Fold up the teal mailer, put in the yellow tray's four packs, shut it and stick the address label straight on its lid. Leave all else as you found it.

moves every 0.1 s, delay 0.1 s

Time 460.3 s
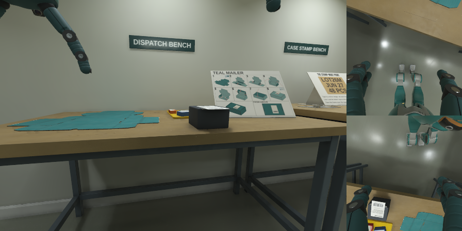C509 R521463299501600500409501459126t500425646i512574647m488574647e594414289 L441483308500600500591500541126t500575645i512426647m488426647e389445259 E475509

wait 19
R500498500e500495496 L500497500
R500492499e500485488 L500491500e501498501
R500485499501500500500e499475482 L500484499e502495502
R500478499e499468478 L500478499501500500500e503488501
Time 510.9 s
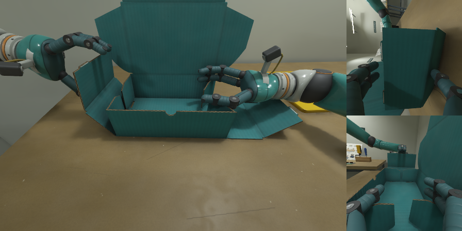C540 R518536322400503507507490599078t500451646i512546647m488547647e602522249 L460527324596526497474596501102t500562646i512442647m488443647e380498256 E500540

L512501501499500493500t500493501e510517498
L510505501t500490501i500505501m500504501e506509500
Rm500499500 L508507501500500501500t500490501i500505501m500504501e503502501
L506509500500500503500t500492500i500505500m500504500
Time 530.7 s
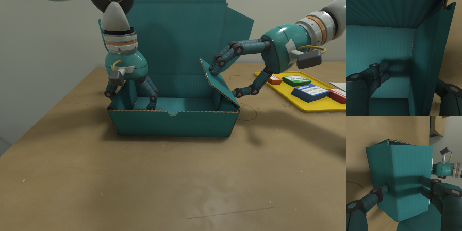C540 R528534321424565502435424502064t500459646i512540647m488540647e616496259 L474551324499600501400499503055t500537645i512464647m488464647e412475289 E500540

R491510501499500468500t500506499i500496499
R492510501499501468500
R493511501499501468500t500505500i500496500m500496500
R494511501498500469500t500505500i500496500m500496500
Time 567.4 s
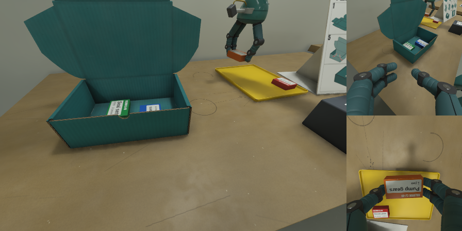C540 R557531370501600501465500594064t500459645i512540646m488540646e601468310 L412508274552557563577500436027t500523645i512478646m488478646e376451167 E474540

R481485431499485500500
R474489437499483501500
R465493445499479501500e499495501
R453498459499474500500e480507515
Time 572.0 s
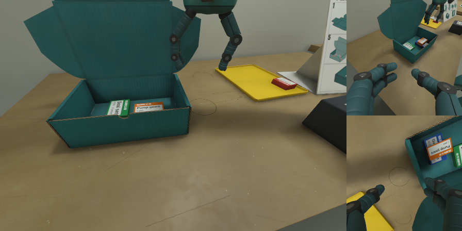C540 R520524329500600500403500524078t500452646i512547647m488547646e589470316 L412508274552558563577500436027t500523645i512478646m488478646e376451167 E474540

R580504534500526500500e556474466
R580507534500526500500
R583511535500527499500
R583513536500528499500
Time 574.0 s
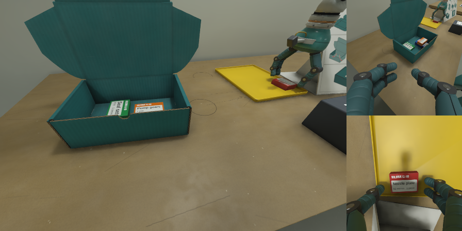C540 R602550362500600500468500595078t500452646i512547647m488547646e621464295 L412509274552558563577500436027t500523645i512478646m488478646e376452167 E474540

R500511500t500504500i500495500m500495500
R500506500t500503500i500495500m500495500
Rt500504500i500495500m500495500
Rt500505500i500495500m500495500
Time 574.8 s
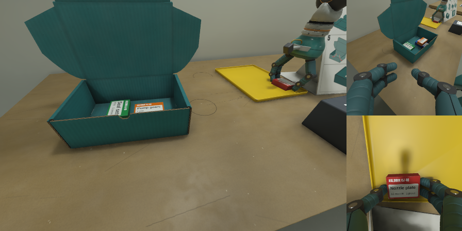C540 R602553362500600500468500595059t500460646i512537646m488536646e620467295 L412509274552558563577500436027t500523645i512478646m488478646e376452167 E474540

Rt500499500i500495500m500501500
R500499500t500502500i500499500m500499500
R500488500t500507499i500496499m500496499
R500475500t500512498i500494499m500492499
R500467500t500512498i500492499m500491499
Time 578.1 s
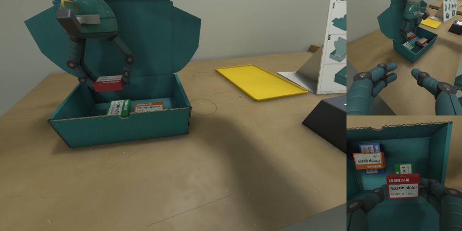C540 R462535325500600500401500485054t500463645i512534646m488534647e536476316 L412508274552558563577500436027t500523645i512478646m488478646e376451167 E474540

R501531501
R500523500
R500516500
R500511500t500509499i500493499m500493499
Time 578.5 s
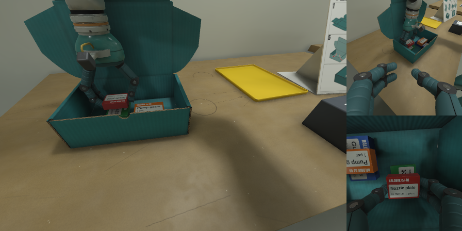C540 R462547325500600500401500485054t500463645i512534646m488534647e536483315 L412508274552558563577500436027t500523645i512478646m488478646e376451167 E474540

R500506500t500503500i500498500m500498500
Rt500499500i500501500m500501500
Rt500498500i500502500m500502500
Rt500497500i500503500m500503500
Rt500496500i500504500m500504500
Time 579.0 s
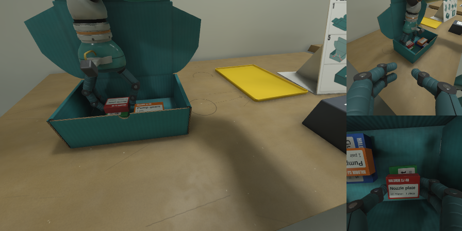C540 R462549325500600500401500485059t500460645i512536646m488536647e536484314 L412508274552558563577500436027t500523645i512478646m488478646e376451167 E474540

Rt500495500i500506500m500507500
Rt500497500
Ri500504500
hold
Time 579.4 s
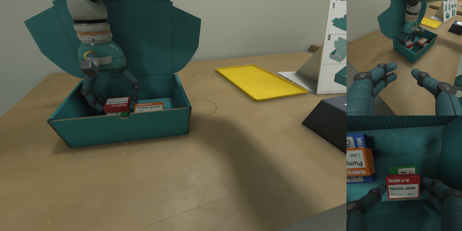C540 R462549325500600500401500485069t500456645i512542647m488542647e536484314 L412508274552558563577500436027t500523645i512478646m488478646e376451167 E474540

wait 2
R500480500
R500460500
R500449500
R501452498
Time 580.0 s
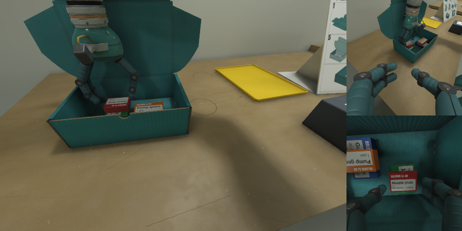C540 R462541325500600500401500485070t500456645i512543647m488543647e536480315 L412508274552558563577500436027t500523645i512478646m488478646e376451167 E474540

R505460494500499500500
R510471489t500504500i500496500m500496500e510484506
R517481480t500512500i500488500m500488500
R521487476t500512500i500488500m500488500
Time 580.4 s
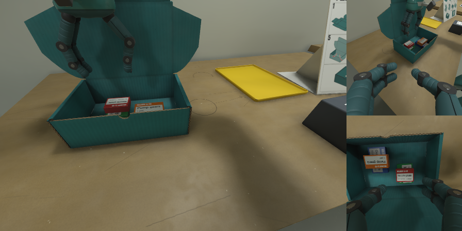C540 R464524322500600500401500484069t500456645i512542647m488542647e539472318 L412508274552558563577500436027t500523645i512478646m488478646e376451167 E474540

R515494483t500512500i500488500m500488500
Rt500512500i500488500m500488500
R500500499t500503499i500497499m500497499
Rt500502500i500498500m500498500
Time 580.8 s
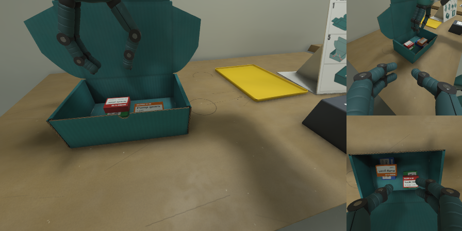C540 R470520316499600500401500485039t500471646i512528647m488528647e544471319 L412508274552558563577500436027t500523645i512478646m488478646e376451167 E474540

Rt500502500i500499500m500499500
Rt500507499i500495500m500495500 B499502497
Rt500501500i500499500m500499500 B494507486
Rt500504499i500497499m500497499 B486515470
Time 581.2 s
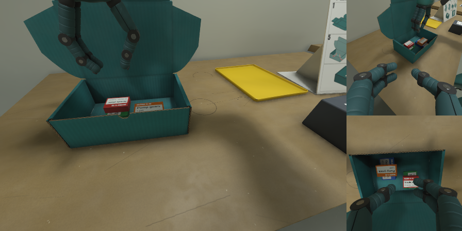C540 R470520316500600500401500485032t500476645i512525646m488525646e544471319 L412508274552558563577500436027t500523645i512478646m488478646e376451167 E474540

Rt500500501i500498500m500499500 B480524455
Rt500503500m500498500 B475530446
Rt500506498i500495499m500495499 B474532441
Rt500499500i500500501m500500501 B474531442
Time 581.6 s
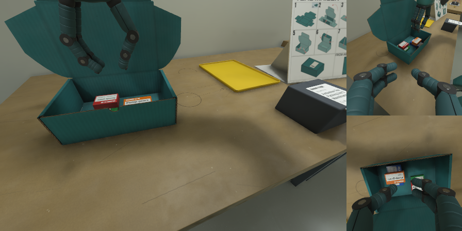C540 R470520316500600500401500485027t500478645i512522646m488522646e544471319 L412508274552558563577500436027t500523645i512478646m488478646e376451167 E474540

Rm500501501 B477528447
Ri500502501 B482522458
B488514472
B495506488
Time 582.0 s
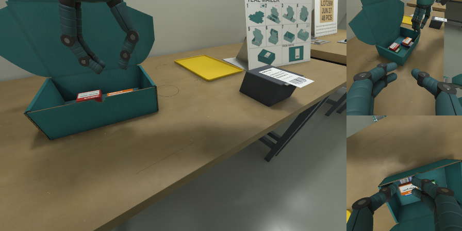C540 R470520316500600500401500485027t500478645i512522647m488522647e544471320 L412508274552557563577500436027t500523645i512478646m488478646e376451168 E474540

hold
hold
hold
hold
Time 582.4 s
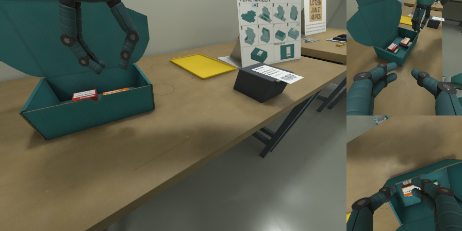C540 R470520316500600500401500485028t500477645i512522647m488522647e544471319 L412508274552558563577500436027t500523645i512478646m488478646e376451167 E474540

hold
hold
hold
E509500
E533500
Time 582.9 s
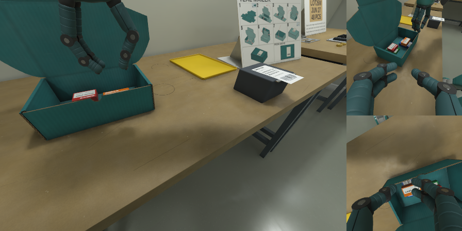C540 R470520316500600500401500485028t500477645i512522647m488522647e544471319 L412508274552558563577500436027t500523645i512478646m488478646e376451167 E474540

E564500
E587500
E590500
E571500
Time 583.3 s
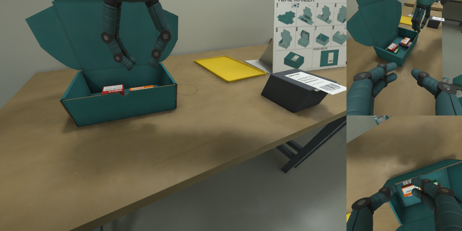C540 R488520320500600500400500506028t500477645i512522647m488522647e562471308 L423508291564558551562500421027t500523645i512478646m488478646e365451194 E486540

hold
hold
hold
hold
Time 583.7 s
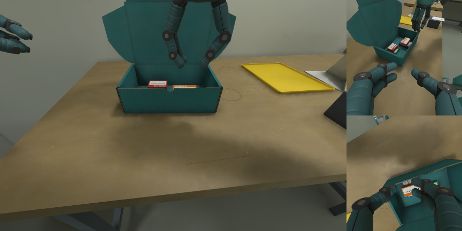C540 R510520320500600500404500529028t500477645i512522647m488522647e578471291 L439508308574558534541500409027t500523645i512478646m488478646e361451227 E500540

hold
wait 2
R524499507496513508500 L502501522
R549497515493526517500 L504502546500499500500
R566497523490535523500 L508502566
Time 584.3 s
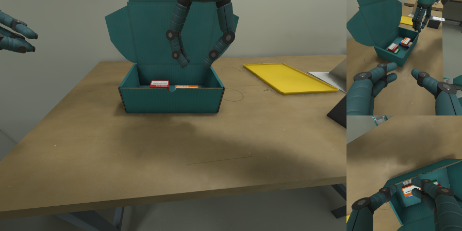C540 R514520321496600498407497536028t500477645i512522647m488522647e583472289 L440508312575557534541500409027t500523645i512478646m488478646e361454231 E500540

R569496526489539525500 L508502575500498500500
R565495528489541525500 L507503577e531529561
R554495528490539524500 L506502573500498501500
R539495529490536522500 L505501563
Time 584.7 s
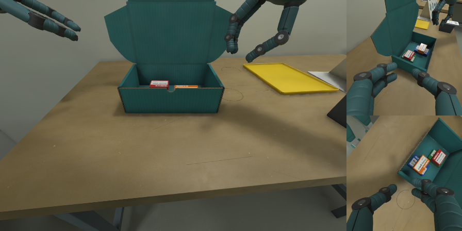C540 R540518331459591496446479581028t500477645i512522647m488522647e608478274 L443509342575557534542500409027t500523645i512478646m488478646e369470254 E500540

R523496529491532520500 L504503547
R511494533492530519500e503508494 L502502526
R506493535493529518500e499507499 L500500508500499500500
R504492536493527517500e496508502
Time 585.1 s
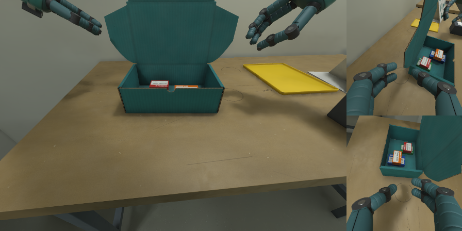C540 R552515344434574512498483598028t500477645i512522647m488522647e614482267 L445509362574558535543500410027t500523645i512478646m488478646e383475270 E500540

R504494534493525516500e494509503 L499501500
R503495530494521513500e494507503
R502495524496516510500e495504502
R500498513498508505500
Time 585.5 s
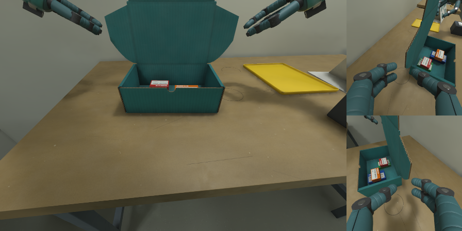C540 R554512359427560531537497593028t500477645i512522647m488522647e612485268 L445509363574557535543500410027t500523645i512478646m488478646e383475270 E500540

R500499504500503502500
R500500500
hold
R499500500 L501500500
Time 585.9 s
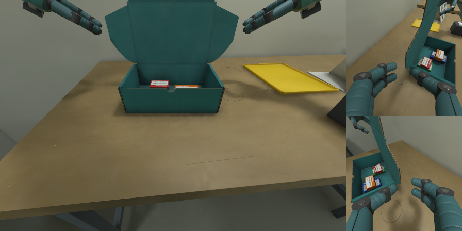C540 R554511363426557536544501590028t500477645i512522647m488522647e611486269 L445509363574557535543500410027t500523645i512478646m488478646e383475270 E500540

R494500501 L506500501
R487500501t500504501i500495500m500495500 L512500503t500496500i500504500m500503500
R483501502i500494500m500494500 L516499504m500504500
R481500503t500505500i500494500m500494500 L517499505t500496500i500505500
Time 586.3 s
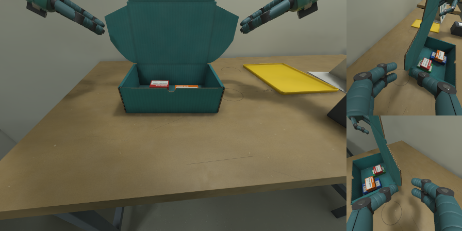C540 R551511363426557536544500590026t500478645i512521647m488521647e610486270 L448509363574557535543500410026t500522645i512478646m488479646e384475271 E500540

R483499502t500506500i500494500m500494500 L516499504t500496500i500505500m500504500
R487500501500501500500t500506500i500494500m500494500 L513500503t500496500i500505500m500504500
R492501501t500506500i500494500m500494500 L507500501t500496500i500505500m500504500
Rt500506500i500494500m500494500 Lt500496500i500505500m500504500
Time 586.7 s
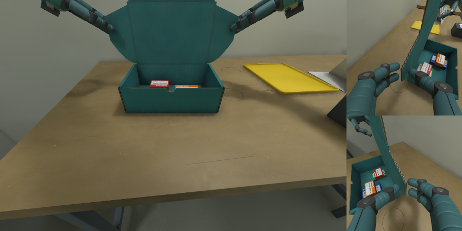C540 R544511364426557536545500590012t500485646i512514647m488514647e608487271 L454509365574557535543500410015t500516645i512484646m488483646e387475274 E500540

Rt500506500i500494500m500494500 L500500500t500496500i500505500m500504500
Rt500501499i500494499m500498499 Lt500496500i500505500m500504500
Rt500506497i500496498m500494497 Lt500496500i500505500m500504500
Rt500512494i500493496m500489495 Lt500496500i500505500m500505500
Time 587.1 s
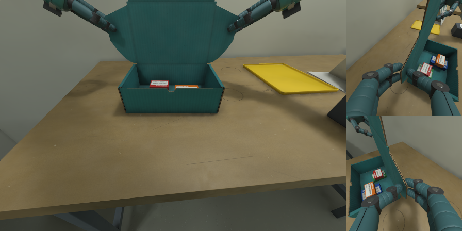C540 R543511364427557537545500589003t500489646i512507647m488510648e607487272 L455509365574557535543500410006t500512645i512490647m488488646e387475274 E500540

Rt500517492i500491495m500486494 Lt500499500i500501500m500501500
Lt500494497i500503498m500505498
Ri500491496m500486494 Lt500489494i500507496m500509496
Lt500485492i500510494m500512494
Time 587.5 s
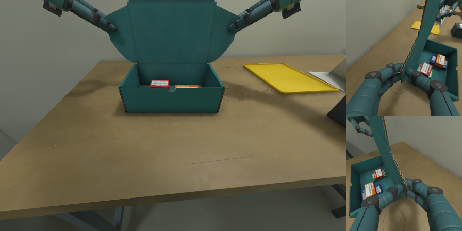C540 R543511364426557536545500589000t500491645i512505645m488509647e607487272 L455509365574557535543500410002t500510645i512493646m488489647e387475274 E500540

Lt500487493i500509495
Lt500487494i500509496m500512495
hold
R501500499500502500500 L499500499500498500500
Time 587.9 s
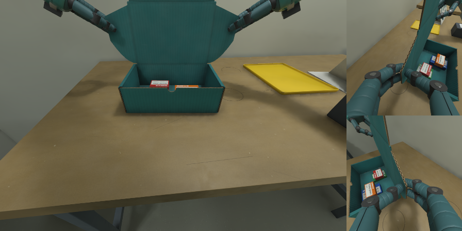C540 R543511364426557536545500589000t500491645i512505646m488509647e607487272 L455509365574557535543500410000t500508644i512495645m488490646e387475274 E500540

R501500496500505500500 L499500497501495500500e492494493
R500500493500508500500 L500500493501492500500
R500501490501511501500 L500500491501489499500
R498502488501513501500 L502501489501486499500
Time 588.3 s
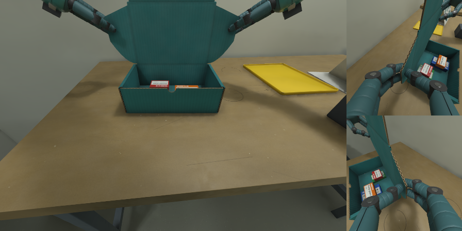C540 R543512363429557541550500586000t500491645i512505645m488509647e610487269 L455509364571557540549501413000t500508644i512495645m488490646e384473271 E500540

R497501486501515501500 L504500487501484499500
R495502487501515502500 L506500487501485498500e489473491
R494502489501513503500 L506500489501488498500e494473496
R493501491501511502500e507497494 L507500491501490498500e498480498
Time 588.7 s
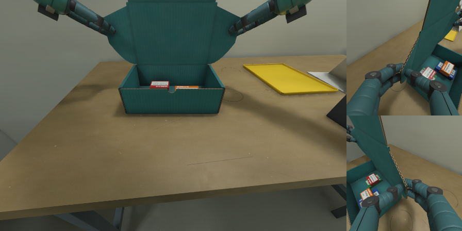C540 R542512358438555557567499574000t500491645i512505645m488509647e618486262 L456510359562555556566501425000t500508644i512495645m488489646e378465266 E500540

R492501492501509502500 L508500492501490498500e498495498
R490502492501510502500 L511500492501490498500e498514497
R487503491501512502500 L513502492502488497500e498534496
R486503491502514502500 L514501493503485497500e501544497
